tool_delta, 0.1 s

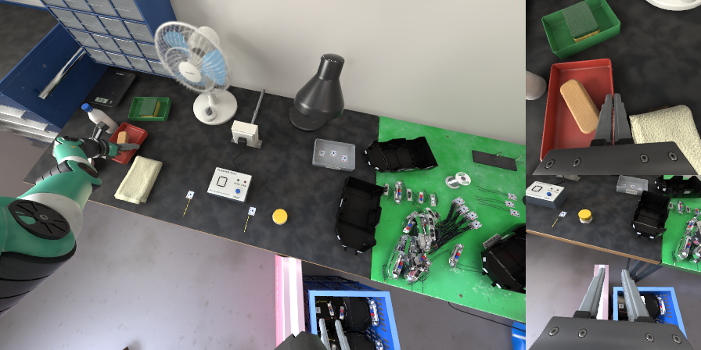R 176 613 -184, 6 74 67, 100 0 -9, 30. L -547 728 416, 21 83 52, 93 0 -37, 2. Base. Head 55 69. Camera 1511, 0 93 36, 100 0 0

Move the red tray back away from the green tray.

R500500500 L512501483500500500499 B500500500
